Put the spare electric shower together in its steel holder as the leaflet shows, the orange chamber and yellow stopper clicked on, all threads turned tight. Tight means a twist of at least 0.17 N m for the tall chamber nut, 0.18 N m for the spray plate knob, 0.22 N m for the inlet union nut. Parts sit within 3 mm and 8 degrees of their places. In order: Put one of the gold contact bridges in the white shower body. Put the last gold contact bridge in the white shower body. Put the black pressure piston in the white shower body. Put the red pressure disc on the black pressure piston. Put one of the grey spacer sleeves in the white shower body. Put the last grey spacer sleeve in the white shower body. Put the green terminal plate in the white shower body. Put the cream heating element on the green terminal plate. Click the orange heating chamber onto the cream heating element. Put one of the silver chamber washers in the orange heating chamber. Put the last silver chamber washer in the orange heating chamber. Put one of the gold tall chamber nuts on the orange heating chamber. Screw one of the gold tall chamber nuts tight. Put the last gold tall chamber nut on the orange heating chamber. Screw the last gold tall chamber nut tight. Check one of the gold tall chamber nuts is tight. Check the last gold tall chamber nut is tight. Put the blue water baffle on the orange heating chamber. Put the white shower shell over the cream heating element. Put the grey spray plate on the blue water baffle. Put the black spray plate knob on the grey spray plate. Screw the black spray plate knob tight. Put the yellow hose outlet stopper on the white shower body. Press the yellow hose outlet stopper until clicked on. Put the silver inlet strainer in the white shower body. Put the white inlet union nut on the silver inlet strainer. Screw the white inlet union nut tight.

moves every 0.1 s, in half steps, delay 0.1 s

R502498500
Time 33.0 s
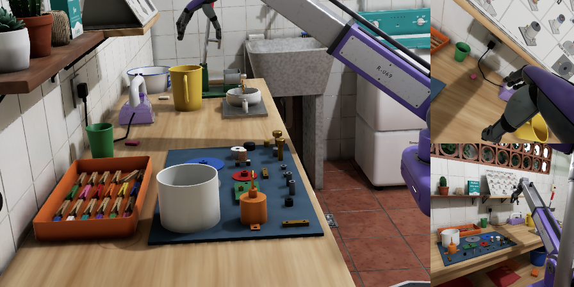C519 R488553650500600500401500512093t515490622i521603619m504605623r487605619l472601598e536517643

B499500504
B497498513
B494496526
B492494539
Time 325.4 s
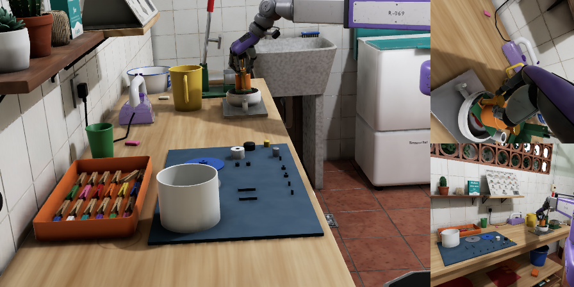C519 R522593712506596527400508496016t515531622i524563623m505562623r491530573l484531564e566542688

R496498502502604500500r500499496l501499496
R498498502504594500500t501508497i499495499m500495498r500500499l500500499
R498498502504574500500t500501500i500501500m499500500r500501502l500501502
R500498500t501500500m500501500l500500502
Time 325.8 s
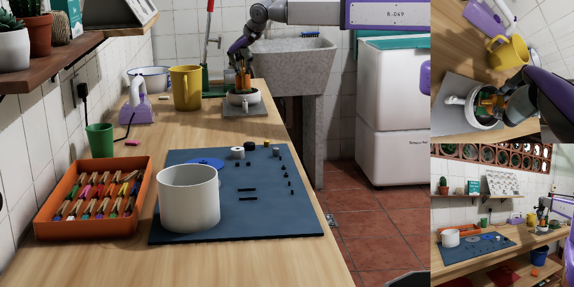C519 R521593712520596519417507555018t515529622i524563623m506562623r492529571l483530561e558542677

R502498498502494498500t501500500i500501500m500501500l500500502
R504498496500452498500i500501500m500501500
R504500496500420498500t500499500i500501500m500502500
R506498497500404500500t500498500i500502500m500502500
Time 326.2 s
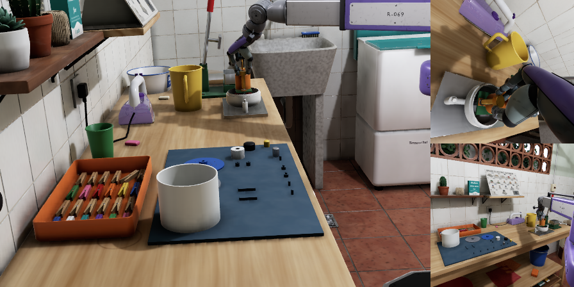C519 R522593712517596523407508536021t516529622i524565623m505564623r492530573l483530563e562542680

R506498497500396502500
R506498499498394502500t499500500
R504498500498394502500t500501500
R504498502498396502500
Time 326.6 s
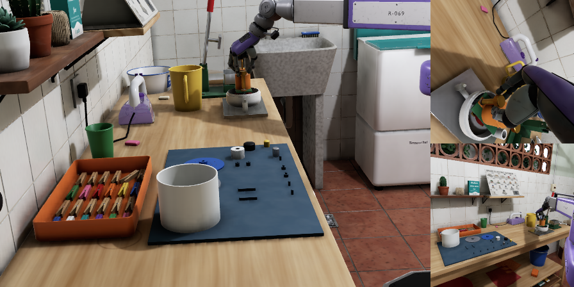C519 R522593711498596529406508467023t515528622i524567623m505565623r492530573l483530563e567542694

R506498503498396502500m500501500r500500502l500500503
R504498502498406500500t500504500i500495500m501496500r500501505l499502508
R502498502498424500500t500505500i500494499m501494500
R502498500498462500500t500502500i500494499
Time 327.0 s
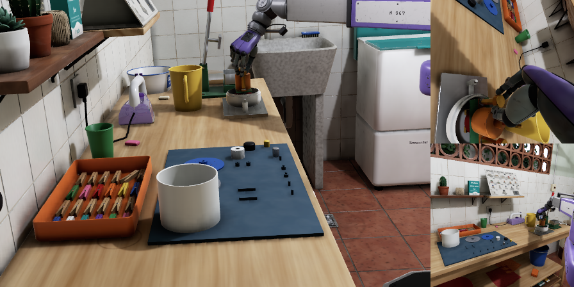C519 R522593712481596522443508418019t515529622i524564623m506563623r492531578l482532569e563542708

R500498498498504500500t500504499i500498500m500498499
R500498498500548500500t500512496i499495499m500496497r500499497l500500498
R498500498500578500500t501518493i498492498m499492496r500499496l501499496
R496498496500596500500t503519493i498490498m499491496r500499496
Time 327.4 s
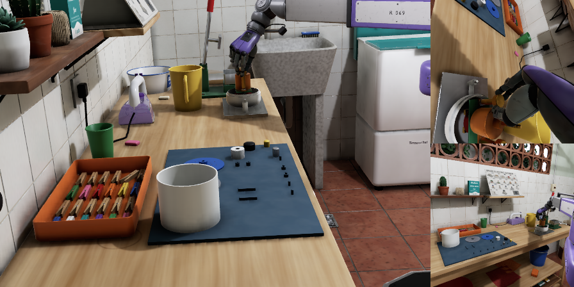C519 R522593712487596525426507433017t514531622i524564623m506562623r492531577l482532568e566542704

R496498496500604500500r500499496l502499496
R496498498502604500500r500499496l502500496
R496498500502604500500r500499496l501500496
R496498500502604500500r500499496l501499496
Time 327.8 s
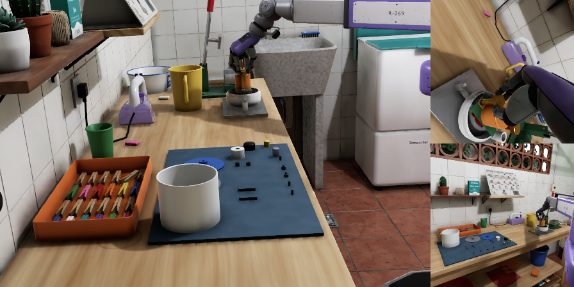C519 R522593712504596527401507487016t514531622i524563623m506562623r492530573l484531563e567542692

R496498500502604500500r500499496l500499496
R496498502504594500500t502509497i499495499m500496498r500500499l500500499
R498498502504576500500t499500500i500501500m500501500r500501502l500501502
Rt500499500
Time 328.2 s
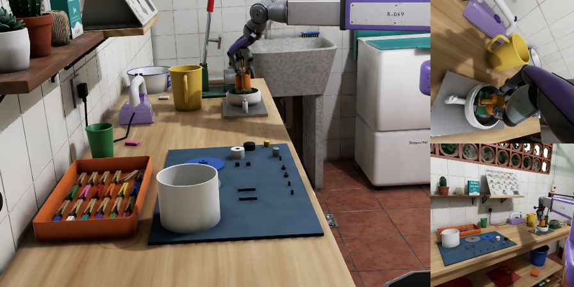C519 R522593712520596519417507555018t514530622i524563623m506562622r492529571l484530560e558542677

R500498498502494498500i500501500m500501500
R502498496500450498500t501500500i500501500m500501500l500500501
R504498496500420500500t501500500i500501500m500502500
R506498497500404500500t500499500i500502500m500502500
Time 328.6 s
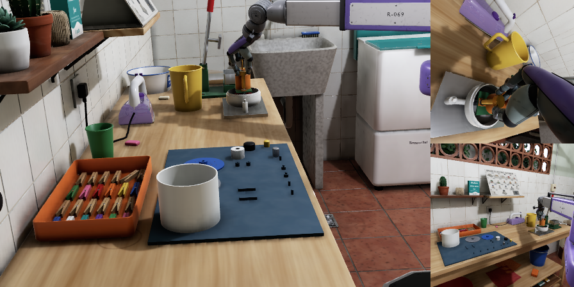C519 R522593712518596522410508542021t514528622i524565623m506564623r492530572l484531562e559542678

R506498499500398500500
R506498499500396502500
R506498501498396502500i500501500m500501500r500500502l500500503
R506498501498394502500t501501500r500501503
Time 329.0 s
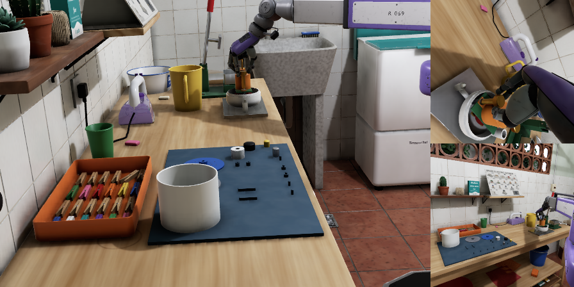C519 R522593712500596529403508476023t514528622i524567623m506565623r492530572l484531562e567542689

R504498502498394500500l499500503
R504498502498406500500m501501500r499501503l499500503
R502498502498424500500i500499500l499502506
R502498500498450500500
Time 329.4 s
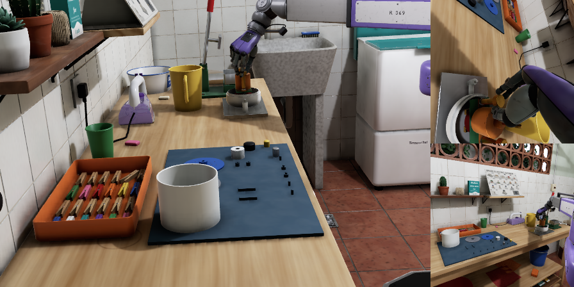C519 R522593712481596522443508418023t515528622i524567623m506567623r491531577l482531567e563542708

R502498500498476500500r500500501l500501502
Rl500500501
Rl500500501
hold
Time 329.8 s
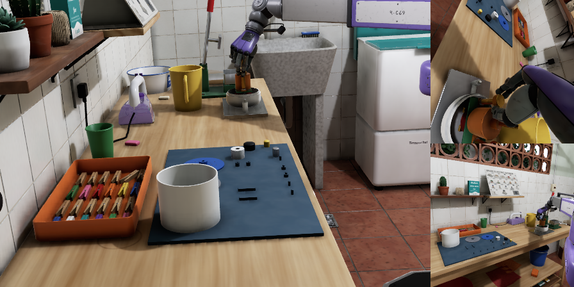C519 R522593712479596519452507412023t515529622i524566623m507567623r491531578l482532570e561542711

Rt500502500i500495499m500499500
Rt500506500i500492499m500495500
R500498496i500498500
Rt500500499m500495500
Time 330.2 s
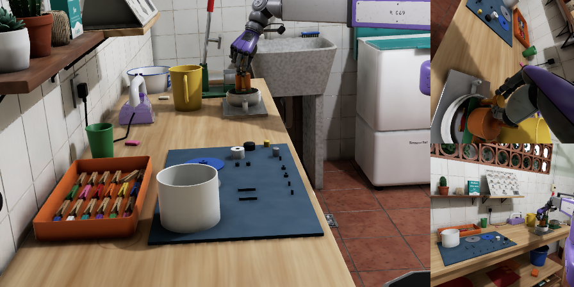C519 R522593712479596519452507412019t515530623i525564623m507564623r491531578l482532570e561542711

Rt500506498i499497499m500499499
Rt501514496i498494499m499496498r500499497l501500498
Rt502517495i498493499m499495498r500499496l502499496
Rr500499496
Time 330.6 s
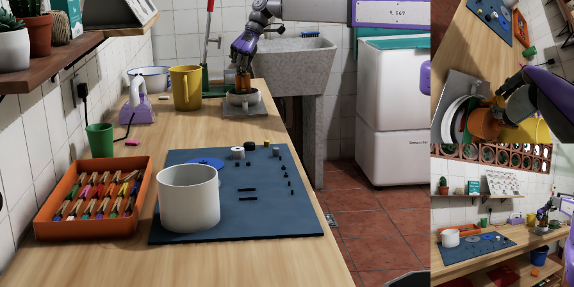C519 R522593712479596519452507412017t515531622i524563623m506563623r491531576l482532568e561542711

R498498498500504500500t502516494i499491498m500494497r500499496l502499496
R498498498500520500500t502517494r500499496l501499496
R498498498500542500500t502518493m500494497r500499496l501499496
R496498496500568500500t502519493i498490498m500493498r500499496l501500496
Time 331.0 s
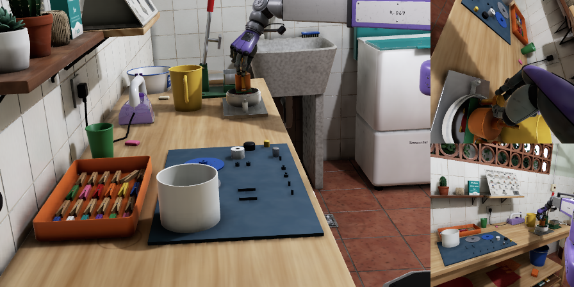C519 R522593712482596521441507419017t515531622i524563623m506563622r491529572l484530562e563542708

R496500496500588500500r500499496
R494500495502600500500t502519493r500499496l500500498
R494500497502606500500m500493497r500499496l500500498
R494498499502606500500
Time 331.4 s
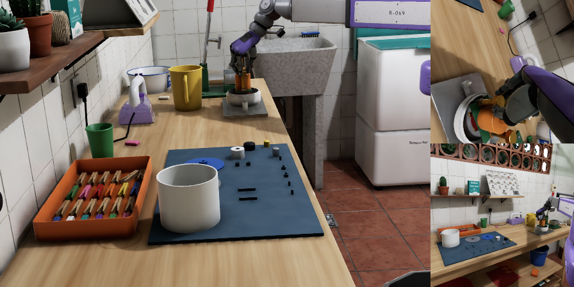C519 R522593712499596527405508470016t514531622i524562623m506562622r492528568l484530559e567542694

R496498500502604500500r500500496l500501499
R496500500504602500500
R496498502504600500500t502515495i499493498m500495498r500500498
R498498502504584500500t501505499i500498500m500498500r500500501l500500501
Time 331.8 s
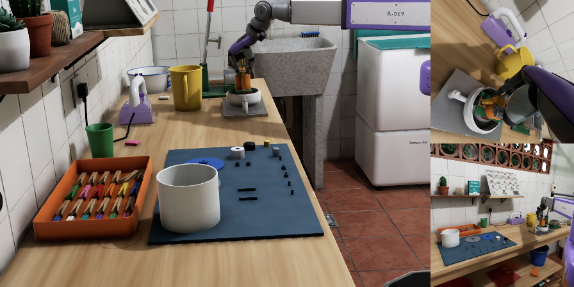C519 R522593712517596522408507538016t514531622i524562623m506563622r492528566l483531557e561542680

R498498502502560500500t500499500i500501500m500500499l500499501
R500498500502516498500m500501500
R502500498502474498500t501500499i499501500
R504500496500434498500t501500499i500501500m500501500
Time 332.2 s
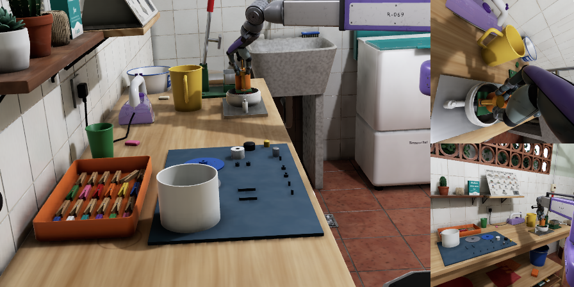C519 R521593712521596519418507557020t513528623i524564623m506564622r492528567l483530558e557542677

R506500497500410500500t501498500i500503500m500503500
R506498499500398500500i500503500m500503500
R506498499500396502500t500498500m500502500
R506498501498396502500t500500499r500500503l500501505
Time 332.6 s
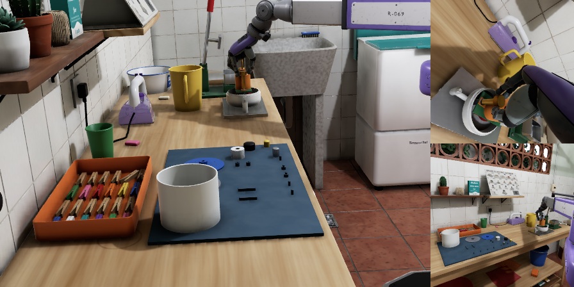C519 R522593711506596529401508493025t514527622i524567623m506567623r492528567l483530558e566542687

R506498501498394502500t500501500m500499500
R506498501498394500500r500503506l500501509
R504498502498398500500t501502500i500497500r499503508l499502510
R504498502498416500500t501505500i500494500m500496501
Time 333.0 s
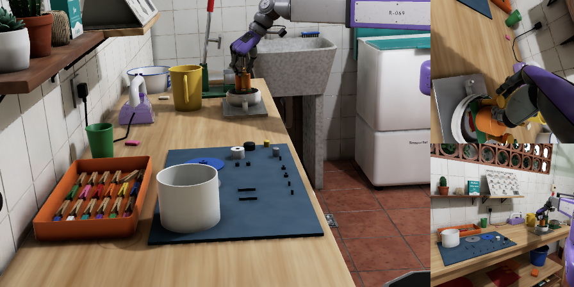C519 R522593711488596527423508436024t514528622i524567623m506566622r492530573l483531565e567542700

R502498502498440500500t500506500i500493499m500496500
R502498500498484500500t500501500i499498500m500495500
R500498498498526500500t500500499
R498500496498566500500t500509497i499495499m500497499r500500498l501500500
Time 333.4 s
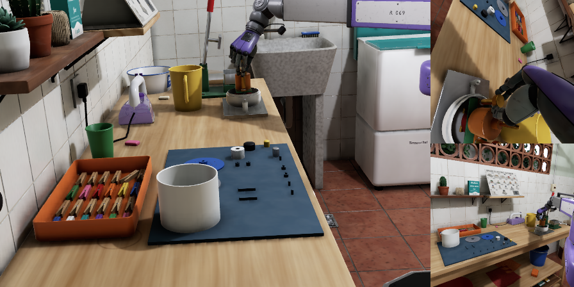C519 R522593712482596522441507420020t515529623i524564623m506563623r491531579l482532570e563542708

R496500498500588500500t502516495i499492498m499494497r501499496l501499497
R496498498500602500500t503521493i499489498m499491496l502499496
R496498498502604500500r500499496l502499496
R496498498502604500500r500499496l502500496
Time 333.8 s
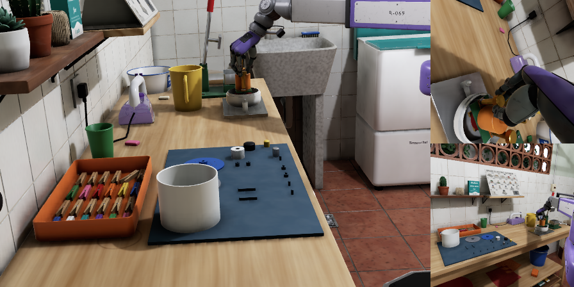C519 R522593712499596527405507470016t514531622i525563623m506562623r492530575l483531566e567542694

R496498500502604500500r500499496l501499496
R496498500502604500500r500499496l501499496
R496498502504602500500t503514495i498493498m500494497l501500498
R496498502504584500500t501505498i499498499m500498499r500500501l500501501
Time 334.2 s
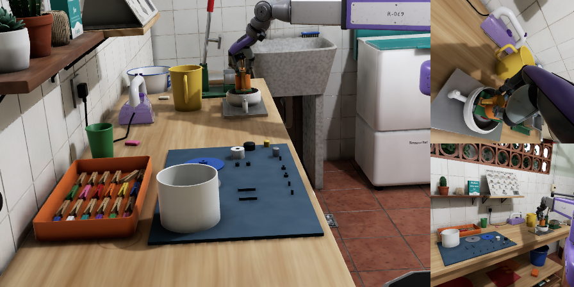C519 R522593712517596522408508539016t514531622i525562623m506562623r492529571l484530561e561542680

R498498502504560500500t500499500i500501500m500501500r500501502
R500498500502516500500l500500502
R502498496502474498500i500501500m500501500
R504498496500434498500t501500500i500501500m500502500l500500501
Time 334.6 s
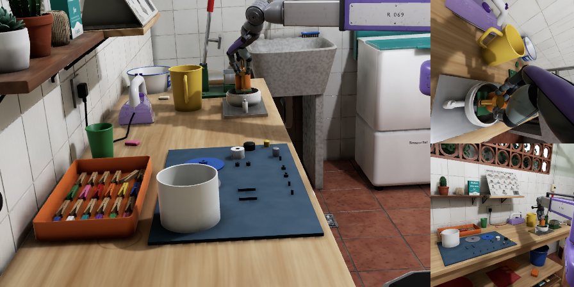C519 R522593712520596520416507554020t513528622i525564623m506563623r492530573l484531563e558543677

R504498496500410500500t500498500i500503500m500503500
R506498499500398500500m500503500
R506498499500396502500m500502500
R506498499498394502500t501501500i499501500r500500502l500500503
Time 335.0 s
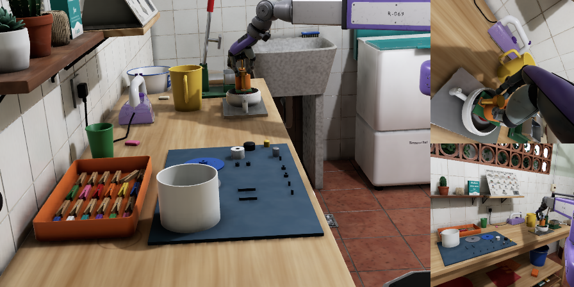C519 R522593712506596529401508493025t514527622i525567623m506566623r492530573l483531564e566542688

R506498501498394502500r500501503l500500504
R504498500498396500500i499500500
R504498502498398500500t501503500i499498500m501499500r499501503l499502505
R504498502498414500500t501506500i500495500m501496500
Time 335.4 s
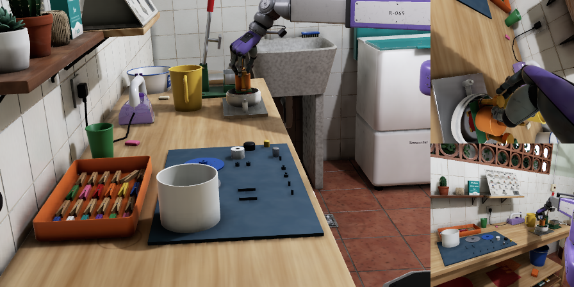C519 R522593712488596527423508437024t515528622i524567623m506566623r492531577l483531567e567542700

R504498502498440500500i500495499m500496500
R502500498498484500500t500500499m500495500
R500500498498526500500t500504499i500498500m500499500
R498500496498566500500t500511496i499495499m500497498r500499497l500500499
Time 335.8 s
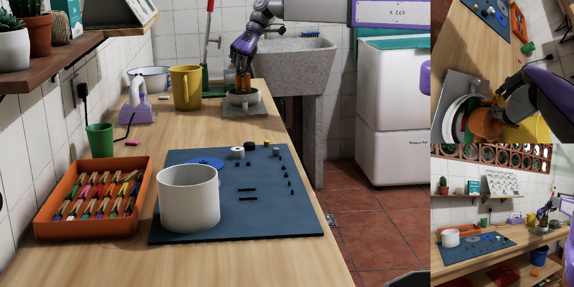C519 R522593712481596522442507419019t515529622i524564623m506563623r491532579l482532570e563543708

R496498498500590500500t502518494i498493499m500494497r501499496l501499496
R496498496500602500500t503521492i498490497m499491496r501499496
R494498497500604500500t504519493r500499496l502499496
R494498497502604500500i498489497r500499496l502500496
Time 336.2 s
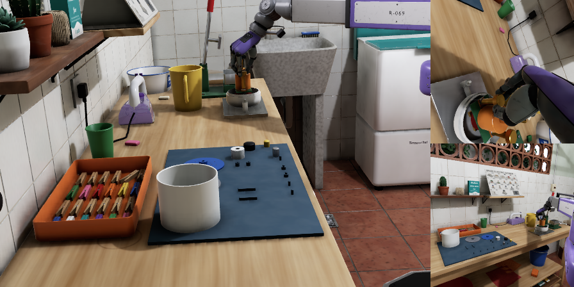C519 R522594712499596527405507470016t514532622i524564623m506563622r492530575l483531566e567543694

R494498499502604500500r500499496l501500496
R494498499502604500500m500493497r500499496l501499496
R496498502502602500500t503514495i499492498m500495498l501500498
R496498502504586500500t501505499i500497500m500498500r500500501l500500501
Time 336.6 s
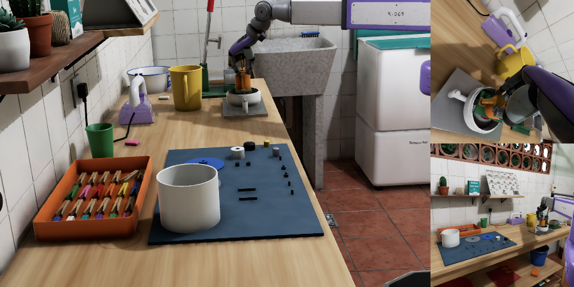C519 R522594712517596521408508538017t514531622i524564623m506562622r492529571l484531561e561543680

R496498502504560500500t500499500i500501500m500501500r500501502
R498498500502516500500i500501500l500500502
R500498498502474498500i500501500m500501500
R504498496500434498500t501501500i500501500m500502500
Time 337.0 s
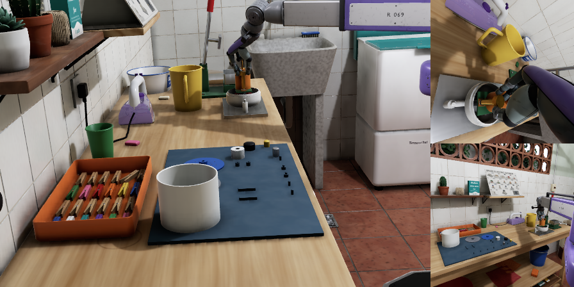C519 R521594712521596518418507557020t514528622i524565623m506563622r492530573l484531563e557543677

R504498496500410500500i500502500
R506498499500398502500i500501500
R506498499500396502500t500500499i500500499
R506500499498396502500i500499500
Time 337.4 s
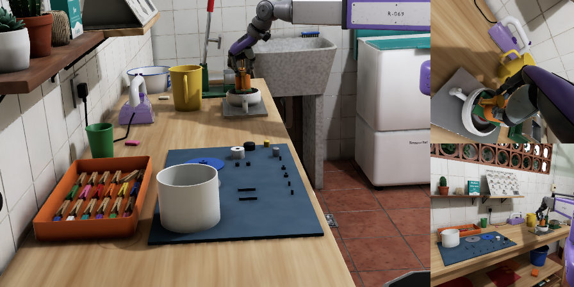C519 R522594712505596529401508492022t515529622i524566623m506565622r492530573l484531563e567543688

R504498500498396500500i500499500
R504498500498396500500
R504498502498400500500
R504498502498416502500
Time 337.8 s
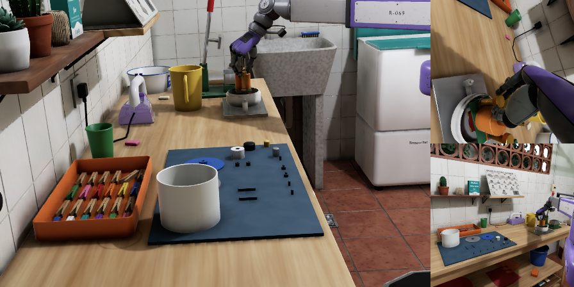C519 R522594712486596526429508430022t515528622i524565623m506565622r492530573l484531563e565542704

R504498500498436500500
R504498500498464500500
hold
hold
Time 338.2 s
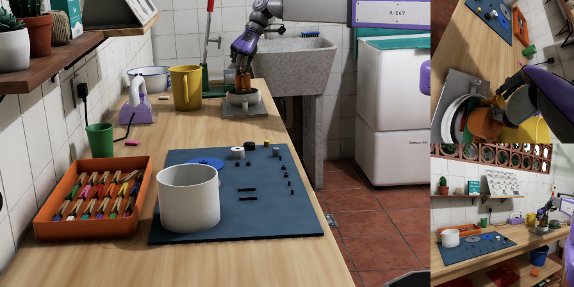C519 R522593712478596520452507413022t515528622i524566623m506565622r492530573l484531563e562543711

R500500498
Ri500499499
hold
hold
Rt500501500i500502500r499501505l498502508
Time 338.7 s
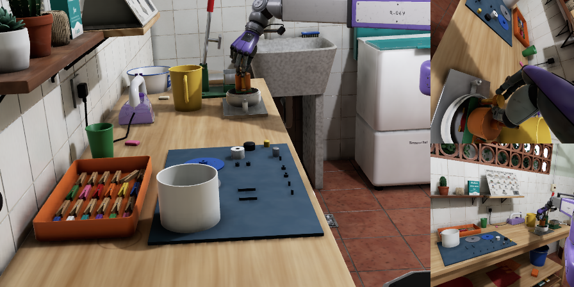C519 R522594712479596519452507413022t515528622i524565622m506565622r492530573l484531563e561543711

Rt500505500i500503500m501496500
R500496498
Rt500499500i500503500
Rt501505498i499500500m500499499r500500499
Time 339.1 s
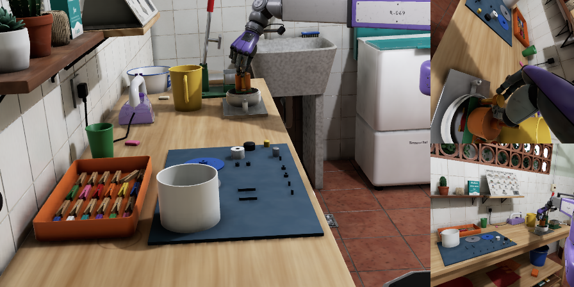C519 R522593712479596519452507413021t515530622i524568622m507563623r491531578l482533570e561543711

Rt501511496i499496500m499496498r501499496l501499497
R502498498t502517494i499493499m499494497l502499496
Rr500499496
R500498496500502500500t502516495i499495499m500492497r500499496l502500496
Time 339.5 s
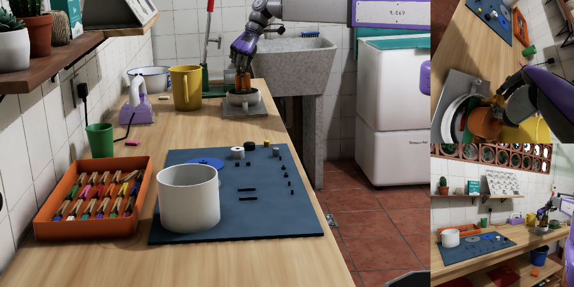C519 R522594712479596519452507413017t515532621i523566622m506563622r492530575l483532566e561543711

R500498496500518500500r500499496l501499496
R501498494500540500500t502516494i500495499r500499496l501499496
R499498494500568500500r500499496l500499496
R497498494500590498500r500499496l501500496
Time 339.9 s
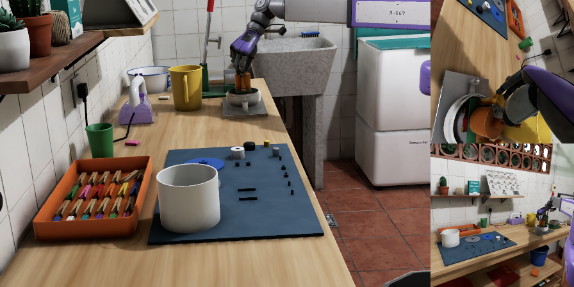C519 R522594712484596523432507427017t514532621i524565622m506563622r492529571l484531561e565543706

R497498494500602500500i499495499r500499496
R494498495502604500500r500499496l500500498
R494498495502606500500
R494498497502606500500r500500497l500500499
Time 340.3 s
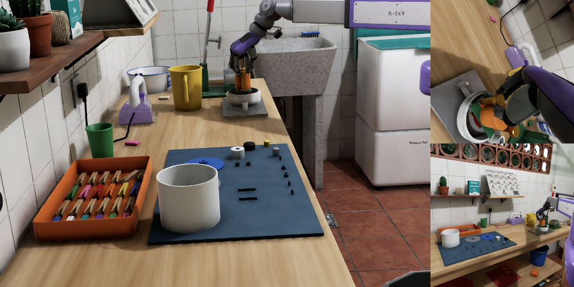C519 R522594712504596527401508487017t514532621i523565622m506562622r492528567l483530558e567542690

R494498497504606502500
R494498499504602500500t502512496i499496499m500494498
R496498500504584500500t501504499i500499500m500498499r499500500
R496498502502560500500t500499500i500501500m500501500r500500501l500500501
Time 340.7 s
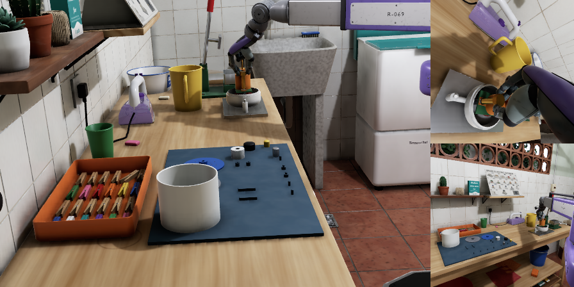C519 R522594712520596520414508550018t514531622i523565622m506563622r492528566l483531557e559543678

R498498500502516500500
R500498498502474500500
R502498496500434500500
R504498496500412500500i500499500
